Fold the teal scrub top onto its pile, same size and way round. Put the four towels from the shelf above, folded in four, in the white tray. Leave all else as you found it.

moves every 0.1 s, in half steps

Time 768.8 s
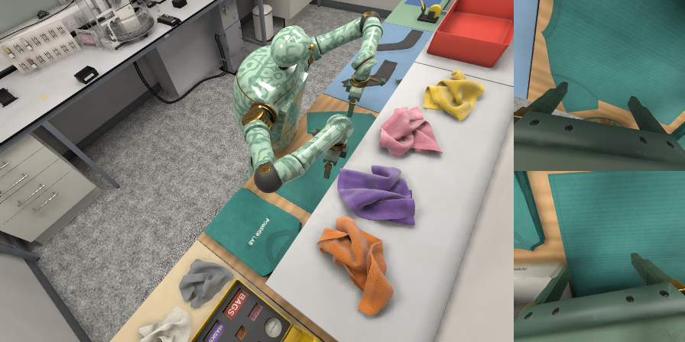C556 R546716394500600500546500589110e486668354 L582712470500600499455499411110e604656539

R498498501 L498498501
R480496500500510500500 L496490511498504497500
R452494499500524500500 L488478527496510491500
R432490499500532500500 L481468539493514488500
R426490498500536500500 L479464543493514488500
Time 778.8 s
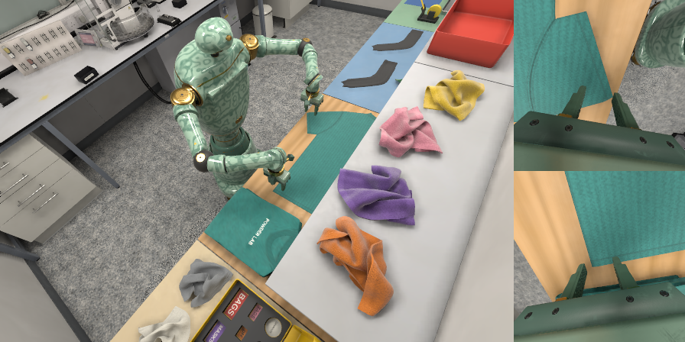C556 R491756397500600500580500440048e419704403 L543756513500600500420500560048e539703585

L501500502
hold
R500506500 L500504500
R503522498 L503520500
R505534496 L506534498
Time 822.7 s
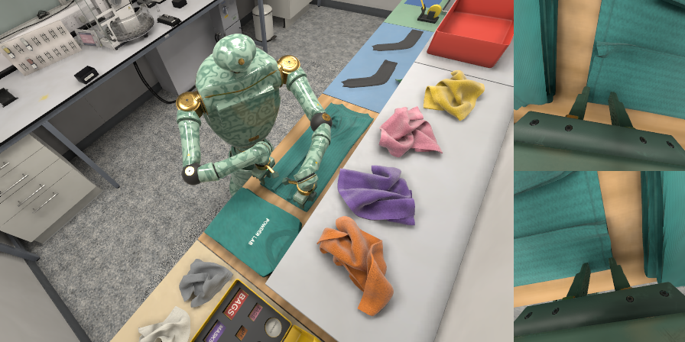C556 R477761410500600501437501422035e407709392 L519760376500600500563500578035e542707445

R499518498 L498516497
R499518498498500501497 L498516497
R497516500 L498516497500500500497
R499510498
L500506500
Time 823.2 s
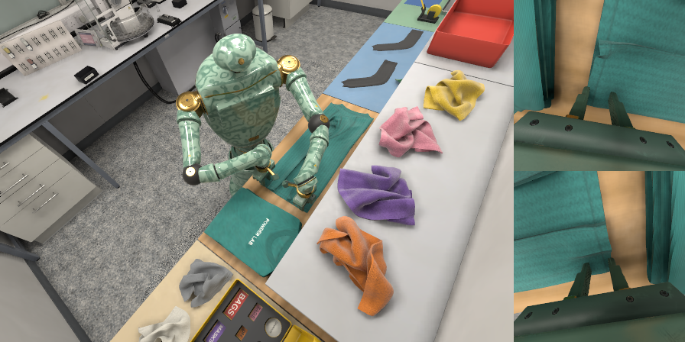C556 R476764409500600500437500422032e406711393 L519763375500600500563500578035e540708444

L500506500500500500496
L500506500500500500509
R498504501500500500503
hold
hold
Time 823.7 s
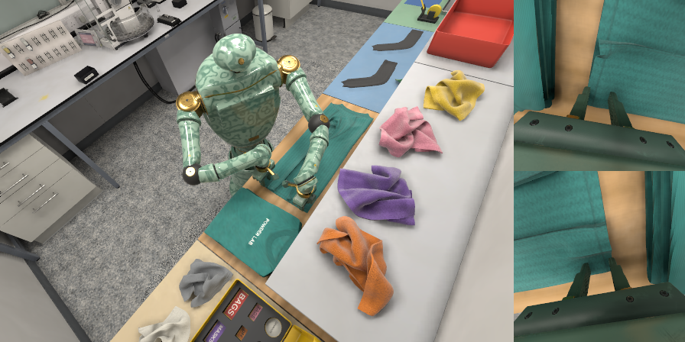C556 R476764409500600499437500422034e406711393 L519763375500600499563500578033e540709444

hold
R504504505502500499490 L505506506500500500490
R508504511502500499490e510498500 L510504513500500500490
R508506514501500502490e512492499 L510504513502500499490
R506506511501500502490e510492497 L508506511502500499490
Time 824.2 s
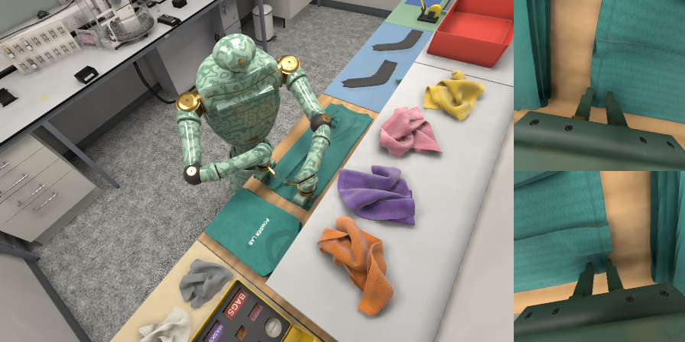C556 R478764411500600500437500422016e408710393 L520763376500600499563500578015e543709445

R502504506501500502490 L505506506502500499490
R501504502500500500492 L502506503501500502493
R501506502502500499494 L501506502501500502493
L501506502502500499493
L501506502502500499500
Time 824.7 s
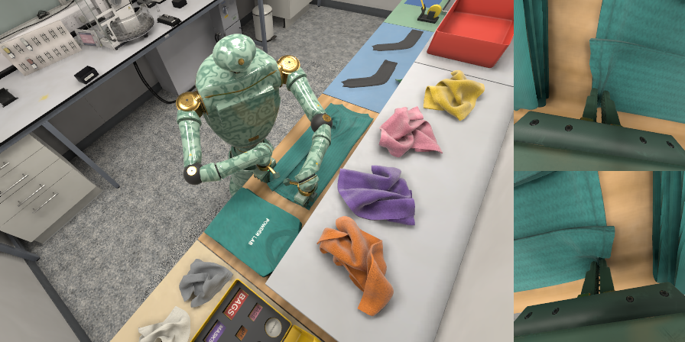C556 R478764411501600500437500422004e408710392 L520763377500600500563500578009e544709446

hold
hold
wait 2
R506490508 L507492510
R511476514 L514478515
R513466518500500500495 L516468518
